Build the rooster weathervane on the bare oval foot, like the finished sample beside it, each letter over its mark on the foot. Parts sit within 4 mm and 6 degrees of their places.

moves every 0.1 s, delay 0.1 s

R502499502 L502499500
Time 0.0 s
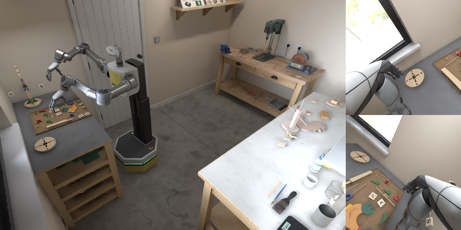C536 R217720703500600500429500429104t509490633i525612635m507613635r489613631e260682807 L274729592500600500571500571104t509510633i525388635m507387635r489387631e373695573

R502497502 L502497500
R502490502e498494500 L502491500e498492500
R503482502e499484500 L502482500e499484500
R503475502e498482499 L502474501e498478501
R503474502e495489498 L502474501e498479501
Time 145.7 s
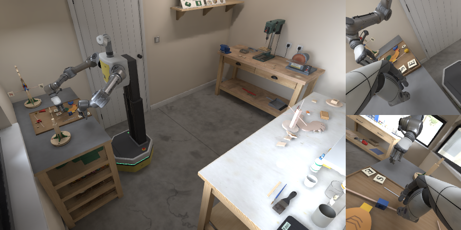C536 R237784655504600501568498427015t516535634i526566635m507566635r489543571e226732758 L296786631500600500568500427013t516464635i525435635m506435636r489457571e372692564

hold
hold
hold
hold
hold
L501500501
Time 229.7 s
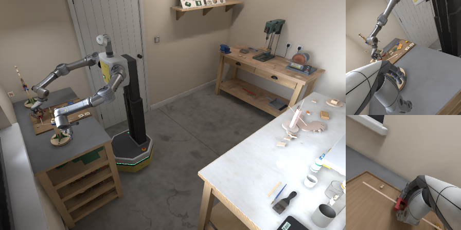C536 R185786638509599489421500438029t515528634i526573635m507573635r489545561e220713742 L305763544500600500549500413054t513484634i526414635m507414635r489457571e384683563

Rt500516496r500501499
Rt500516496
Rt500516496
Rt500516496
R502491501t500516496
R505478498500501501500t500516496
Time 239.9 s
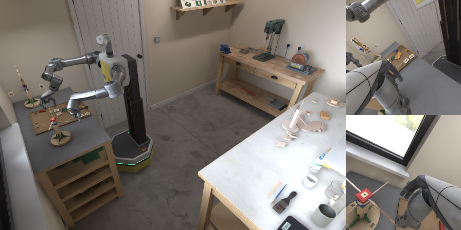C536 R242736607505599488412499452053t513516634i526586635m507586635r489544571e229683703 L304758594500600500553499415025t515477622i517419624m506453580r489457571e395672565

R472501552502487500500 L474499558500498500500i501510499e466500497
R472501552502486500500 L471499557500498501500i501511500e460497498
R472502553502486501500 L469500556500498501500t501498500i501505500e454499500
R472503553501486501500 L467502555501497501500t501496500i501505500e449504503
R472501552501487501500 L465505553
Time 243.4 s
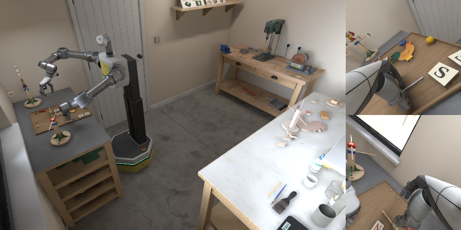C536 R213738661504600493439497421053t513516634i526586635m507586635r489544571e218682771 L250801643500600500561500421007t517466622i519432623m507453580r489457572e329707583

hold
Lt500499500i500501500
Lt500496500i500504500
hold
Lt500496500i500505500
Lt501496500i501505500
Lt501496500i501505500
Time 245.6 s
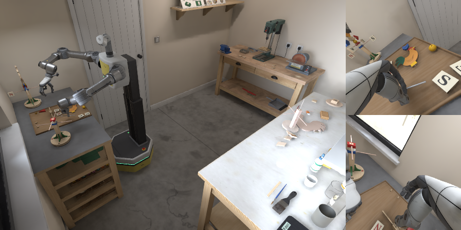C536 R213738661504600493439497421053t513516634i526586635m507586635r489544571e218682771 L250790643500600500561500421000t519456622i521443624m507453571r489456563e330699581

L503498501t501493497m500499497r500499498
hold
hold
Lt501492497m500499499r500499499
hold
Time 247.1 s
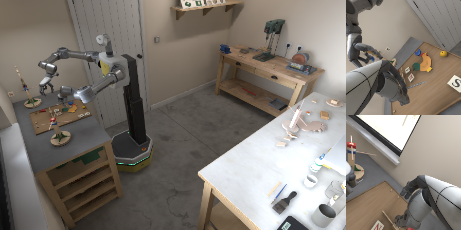C536 R213738661504600493439497421053t513516634i526586635m507586635r489544571e218682771 L251752638472595485563507423000t518456622i521443624m507451567r489454560e348687570

L506448487489497516500e519488494
L507451482488496516500e521488493
L507454477488496516500e524492492
L507459469488496516500e529494491
L509468461487496516500e533501492
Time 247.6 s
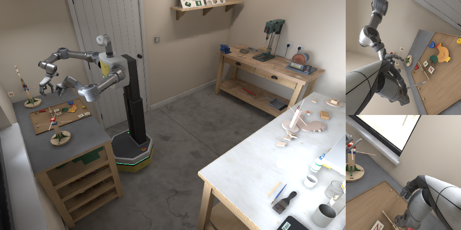C536 R213738661504600493439497421053t513516634i526586635m507586635r489544571e218682771 L252725628448578465565510425000t518456622i521443624m507451567r489454560e361682566

L509479454487495515500e536509492
L509489449487494514500e537515493
L510498446487494513500e537522495
L510502445487494513500e536524497
L510505444487494512500e534526500
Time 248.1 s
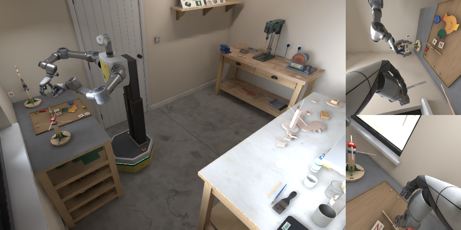C536 R213738660504600493439497421053t513516634i526586635m507586635r489544571e218683771 L256716602435552445569511429000t518456622i521443624m507451567r489454560e381689563

Re499503497 L509508444488494511500e532528501
L508514448490495509500e527532503
L507525455492496507500e521539505
L505527471494497505500
L503528488496497503500
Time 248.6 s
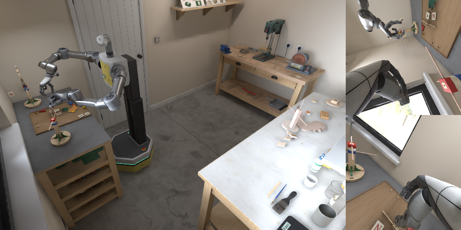C536 R213738660504600493439497421053t513516634i526586635m507586635r489544571e218683771 L260722575434530432574511433000t518456623i521443624m507451567r489454560e394705565

L501518498
hold
L501500501
hold
hold
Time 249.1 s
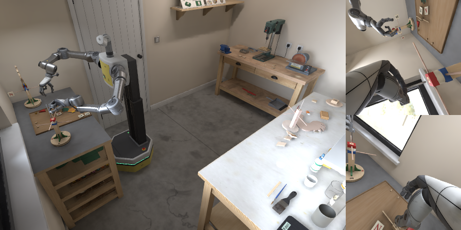C536 R213738660504600493439497421053t513516634i526586635m507586635r489544571e218683771 L260728574434527430575510434000t518456623i521443624m507451567r489454560e395710566

L502501502
L502502502501500501500
L502501502
hold
hold
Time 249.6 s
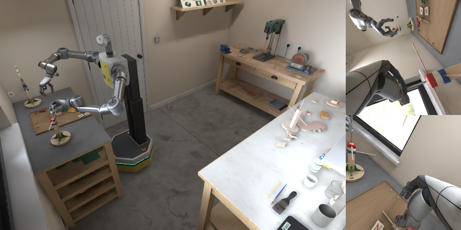C536 R213738660504600493439497421053t513516634i526586635m507586635r489544571e218683771 L261729574434528430575512434000t518456623i521443624m507451567r489454560e395711566

hold
hold
hold
L500499501
L500499502
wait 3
L501500501t502492496i500507497
L501501501
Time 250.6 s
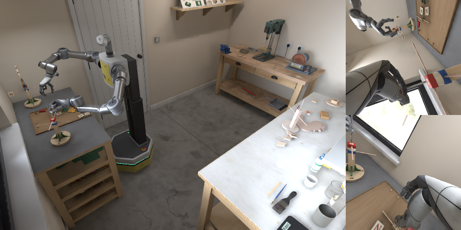C536 R213738660504600493439497421053t513516634i526586635m507586635r489544571e218683771 L260729574434528430575512434000t518456623i520443624m507451567r489454560e395712566

L501502500
L501502500
L501502501
L501502501
L501502501
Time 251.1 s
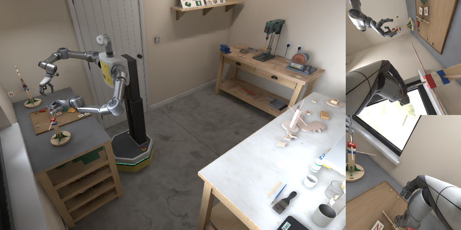C536 R213738660504600493439497421053t513516634i526586635m507586635r489544571e218683771 L260731574434527430575512434000t518457622i519443624m507451567r489454560e395713567

L501503501
hold
hold
hold
L500497501
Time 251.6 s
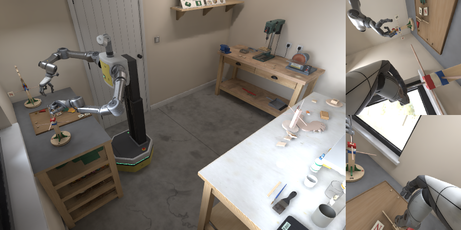C536 R213738660504600493439497421053t513516634i526586635m507586635r489544571e218683771 L260731574434527430575512434000t518457622i519443624m507451567r489454560e395714567

L500494501
hold
L501497501
hold
hold
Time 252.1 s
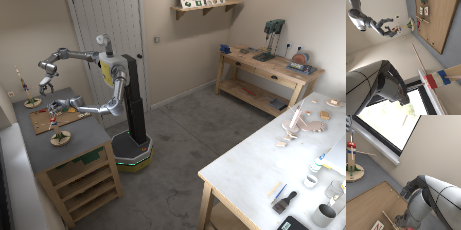C536 R213738660504600493439497421053t513516634i526586635m507586635r489544571e218683771 L260730574434528430575512434000t518457622i519443624m507451567r489454560e394712567

L501497500504500497500
L502496500507500493500
hold
L502498501502500498500
hold
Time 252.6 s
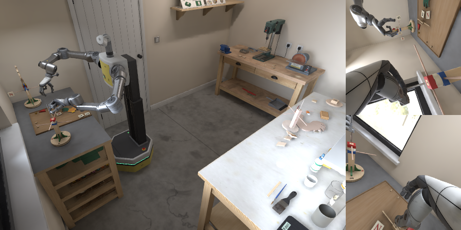C536 R213738660504600493439497421053t513516634i526586635m507586635r489544571e218683771 L261730574436536432575511435000t518457622i519443624m507451567r489454560e394706565

hold
L501500500
L501501500501500500500
L501502501
L501502501
L501502501
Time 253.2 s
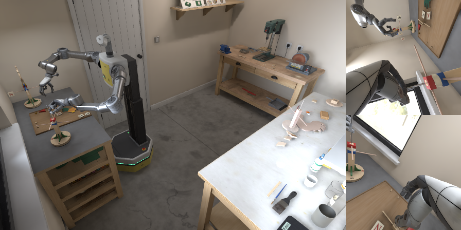C536 R213738660504600493439497421053t513516634i526586635m507586635r489544571e218683771 L261731574436537433575512435000t518457622i519443624m507451567r489454560e394706565

L501502501
L501502501
L501502501
hold
hold
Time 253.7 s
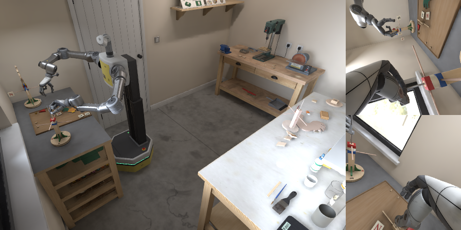C536 R213738660504600493439497421053t513516634i526586635m507586635r489544571e218683771 L261732574436537433575512435000t518457622i519443624m507451567r489454560e394708566

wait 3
L501497501
L501496501
hold
L500500501
L500502501
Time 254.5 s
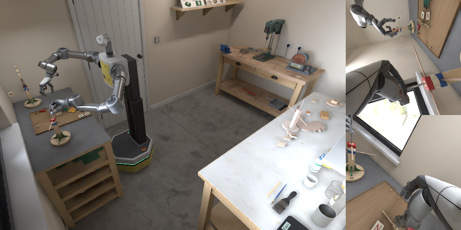C536 R213738660504600493439497421053t513516634i526586635m507586635r489544571e218683771 L261732574436537433575512435000t518457622i519443624m507451567r489454560e394707565

L501502501
hold
hold
hold
L501503501
L501507501
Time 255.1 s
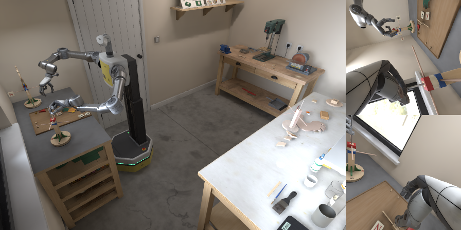C536 R213738660504600493439497421053t513516634i526586635m507586635r489544571e218683771 L261733574436537433575512435000t518457622i519443624m507451567r489454560e394708566

L501510501
L501510500
L501509501
L501507501
L501504501
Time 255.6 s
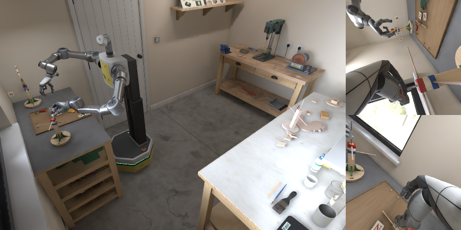C536 R213738660504600493439497421053t513516634i526586635m507586635r489544571e218683771 L261738574436537433575512435000t518457622i519443624m507451567r489454560e394713567

L501503501
hold
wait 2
Lt501496498i501504498
Lt500501500i500501500
Li500499500
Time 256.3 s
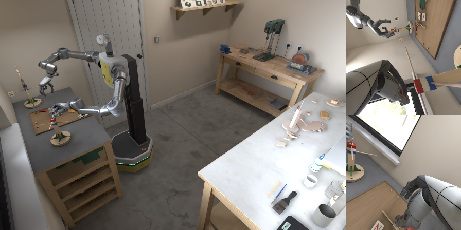C536 R213738660504600493439497421053t513516634i526586635m507586635r489544571e218683771 L261739574436537433575512435000t518457622i519443624m507451567r489454560e394714567

Lt500501500
Lt500502500i500496500m500501503r500501503
Lt499506500i499494500m500501505r500502506
Lt499507500i499493500m500501509r500502508
Lt499504500i499495499m500500505r500501506
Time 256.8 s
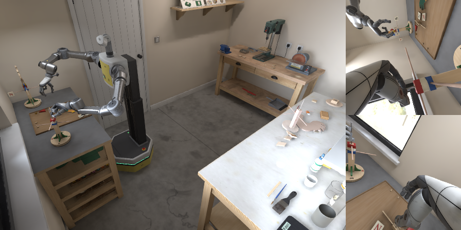C536 R213738660504600493439497421053t513516634i526586635m507586635r489544571e218683771 L261739574436537433575512435000t518461622i519438624m507452571r489456564e394714567

Lt500502500m500499504r500501505
Lm500500502
Lm500500502r500500502
Lm500500502
R506503504501503499500t501504500i500497500m500496500 L504497504t500504500i500497500m500500502
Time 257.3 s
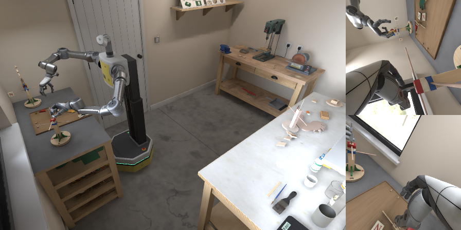C536 R213738660504600493439497421053t513516634i526586635m507586635r489544571e218683771 L261739574436537433575512435005t517465622i518434624m507453577r489457571e394714567

R515511509502507497500t501506500i500495500m500495500 L509494509t499505500i499495500m500500502e505493498
R523518513503512495500m500495500 L517488508m500500502
R528523516504518493500t501504500i500495500m500495500 L523482500
R530524516505522493500t500501500i500499500m500499500 L527478486
R529524516506524493500t500506499i499497500m500497499r500500499 L527476471
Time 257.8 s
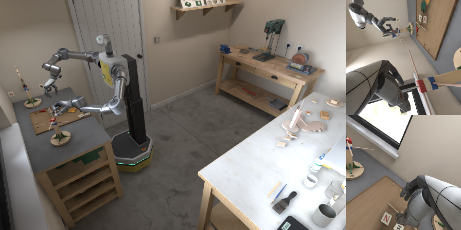C536 R223747666511599496424506435041t514522634i526580635m507579635r489544571e217686769 L268734575436537432575512435012t516469622i518429624m507453580r489456571e403706566

R527523515506526494500t500501500i500498500m500499500r500500501 L525476463
R526522515506527495500t500503500i500498500m500497500r500500501 L523477461
R526521515506527496500t500508499i500495499m500495499r500500498 L520479464
R526521514506528497500t500499500i500500501m500501500r500500499 L516483471
R525521514505528499500i500501501r500500501 L511488482
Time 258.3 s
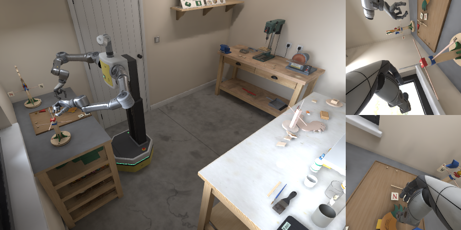C536 R237759674519598497404518478030t515529633i526575635m507574635r489544570e216694758 L280722557436537433575512435012t516469622i518429624m507453580r489456571e417695569

R525521515505528500500t499495501e501520469 L505494492
R526521515505528501500r500500501e502514465
R527520515505528503500e502507461
R527521515505527504500e504505459
R529522516505527505500e507506456
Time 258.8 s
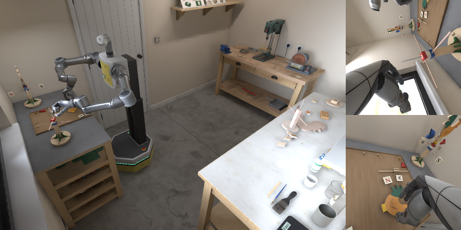C536 R252771682514599495407515534038t514524634i526577636m507578635r489543572e217701741 L282720553436537433575512435012t516469622i518429624m507453580r489456571e419694569

R530523517505526506500e509510457
R532525518505524507500e512513456
R531524517505521507500e513513459
R528522515504516505500e513509464
R520516511503510503500e510504474
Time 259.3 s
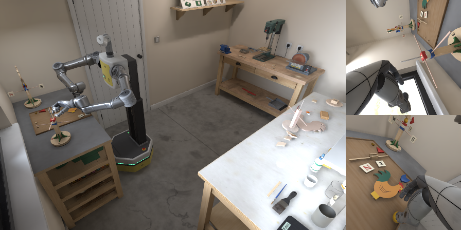C536 R266783690501600499427502568038t514524634i526577636m507578635r489543572e223707720 L282720553436537433575512435012t516469622i518429624m507453580r489456571e418694569

R509507506501505501500e505499487
R502501503e501498497
hold
hold
hold
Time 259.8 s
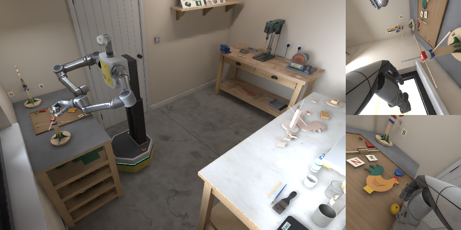C536 R269785691500600500430500571038t514524634i526577636m507578635r489543572e224707717 L282720553436537433575512435012t516469622i518429624m507453580r489456571e418694569

hold
R500500503
hold
hold
hold
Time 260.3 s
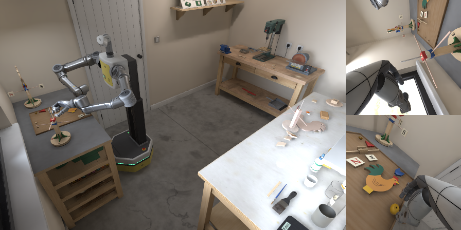C536 R269786691500600500430501571038t514524634i526577636m507578635r489543572e224707717 L282720553436537433575512435012t516469622i518429624m507453580r489456571e418694569

hold
R500508501e502498495
R500517502500500501500e504497489
R499519501e505496487
R499516501e504494488
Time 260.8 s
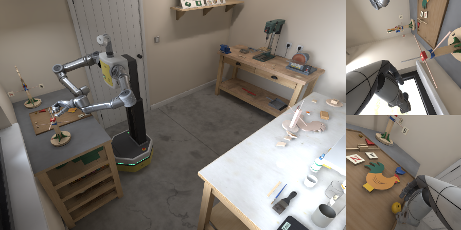C536 R268791692500600500430500571038t514524634i526577636m507578635r489543572e225706714 L282720553436537433575512435012t516469622i518429624m507453580r489456571e418694569

R500512501e503497492
R500509502e502502497
R500506502
R500504501
R500502501
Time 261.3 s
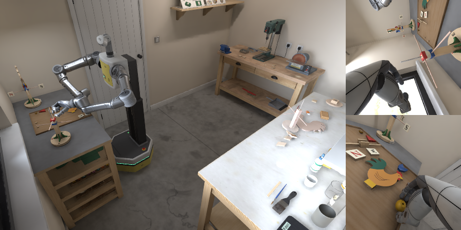C536 R268796691500600500430500571038t514524634i526577636m507578635r489543572e226706711 L282720553436537433575512435012t516469622i518429624m507453580r489456571e418694569

hold
hold
Rt500502500i500497499m500498500
Rt501505500i500493499m500495500
Rt501505500i500494500
Rt501505500i500496500m500495500
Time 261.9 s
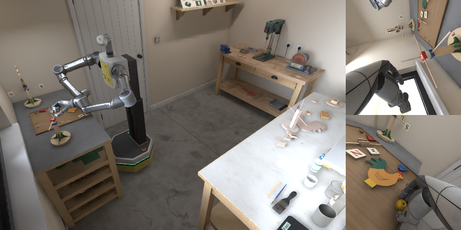C536 R268796691500600500430500571029t515528634i526572635m507574635r489543572e226706712 L282720553436537433575512435012t516469622i518429624m507453580r489456571e418694569

Rt501504500i500496500m500495500
Rt500499500i500499500m500495500
Rt500503499m500499499
Rt501508498i499498499m500499499r500500498
Rt501512497i499496498m499498498r500500497
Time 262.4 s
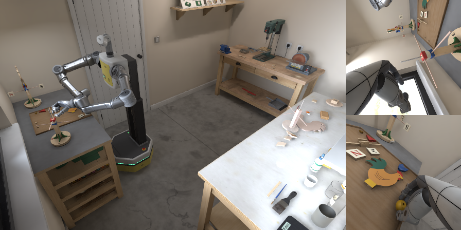C536 R268796691500600500430500571026t515529634i526571635m507571635r489543571e226706712 L282720553436537433575512435012t516469622i518429624m507453580r489456571e418694569

Rt501510498i499495499m499496499r500500497
Rt501509498r500500497
R501497501t500509498i499494499m500495499r500500497e500495497
R501493501t500509498r500500497e500488494
R500487501t500509498m500495498r500500497e500480492
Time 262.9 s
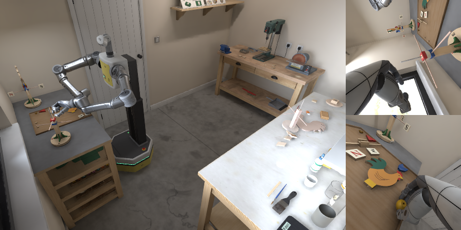C536 R268795691500600500430500571024t515530634i525570636m506571635r489544566e227704710 L282720553436537433575512435012t516469622i518429624m507453580r489456571e418694569

R500482501t500510498r500501497e499478494
R500477502t500510497r500501497
R500476502t500511497r500501497
R500484502t500511497r500501498
R500494501t500511497
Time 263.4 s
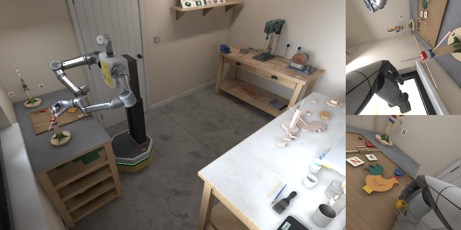C536 R268785692500600500430500571024t515530634i525570635m506571635r489545561e226695709 L282720553436537433575512435012t516469622i518429624m507453580r489456571e418694569

Rt500510497r500502499
Rt500510497
R500498499t500510498
R500491490500498499500t499510498
R499483478499495498500t499510498
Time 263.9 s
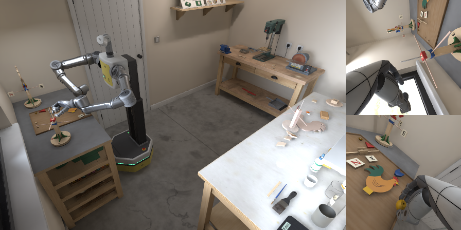C536 R268784690500600500429500570024t515530634i525570635m506571635r489547560e226693709 L282720553436537433575512435012t516469622i518429624m507453580r489456571e418694569

R498475466499492498500t499511497
R497469458498490498500t499511497
R496466455498488497500t499511497
R496466455497485497500t499510497i500494498
R497466455497484497500t499510497
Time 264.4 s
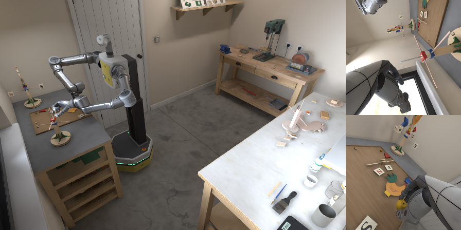C536 R266767665506600498415506553024t515530634i526570635m506571635r489547560e229679703 L282720553436537433575512435012t516469622i518429624m507453580r489456571e418694569

R497466455497483497500t499510498
R497466455497482497500t499511498
R497467456497481498500t499511498i499495499
R497468456497481499500t499511498
R497468457497480500500t499511498
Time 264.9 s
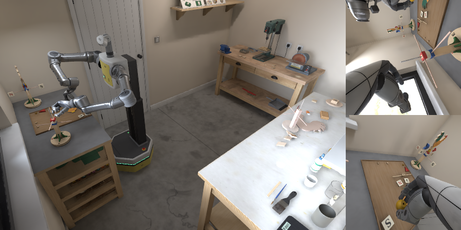C536 R265751643511599497404511525024t515530634i526570635m506571635r489547560e234666698 L282720553436537433575512435012t516469622i518429624m507453580r489456571e418694569

R497468457497480500500t499511497
R497468457497480501500t499511497
R497468457497480502500t499511497
R497468456497480502500t498510497
R497467456498481503500t498510497
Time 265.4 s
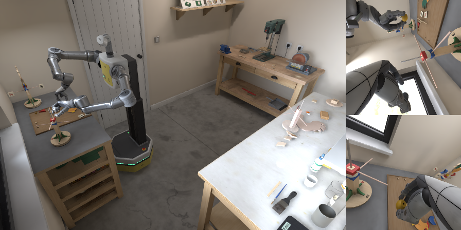C536 R264734620510599498401510489024t515530634i526570635m506571635r489547560e239657694 L282720553436537432575512435012t516469622i518429624m507453580r489456571e418694569

R498467456498482503500t498510497
R498467455497483504500t498510497
R497467455497483504500t498510497
R497468454497484504500t498510498
R497469453497486504500t498510498
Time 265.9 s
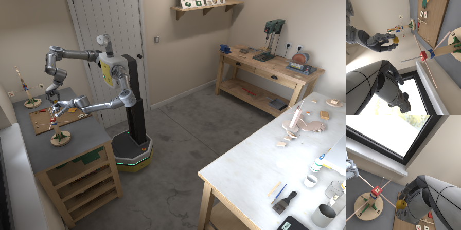C536 R262716592504600498410503456024t515530634i526570635m506571635r489547560e248652686 L282720553436537432575512435012t516469622i518429624m507453580r489456571e418694569

R497471453497488504500t498511498
R498477456498490504500t498511497
R498491467498493503500t498511497
R499505480498496502500t498511497
R498508492t498510497
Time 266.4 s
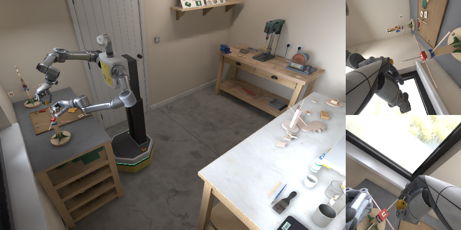C536 R261710574499600498417498444024t515530634i526570635m506571635r489547560e259654676 L282720553436537433575512435012t516469622i518429624m507453580r489456571e418694569

Rt498510497
Rt498510497
Rt498510498
R501500502499500500500t498510498
Rt497511498
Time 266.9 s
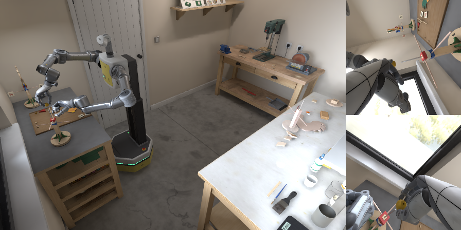C536 R260711574499600496417497444024t515530634i526570635m506571635r489547560e259655676 L282720553436537433575512435012t516469622i518429624m507453580r489456571e418694569

R500502502t497511497
R500507502t497511497
R501511502t497511497
R501511501t497510497
R500507502t497510497
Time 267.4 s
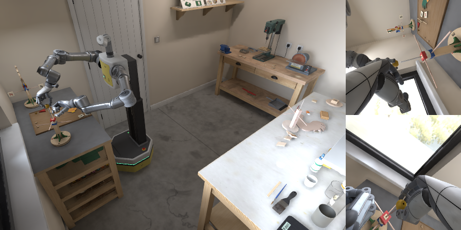C536 R261715574499600496417497444024t515530634i526570635m506571635r489547560e259657675 L282720553436537433575512435012t516469622i518429624m507453580r489456571e418694569

R500504502t497510497
R500502502t497511497
R500502502t497510497
R500502502t497510497
R501502502t497510498
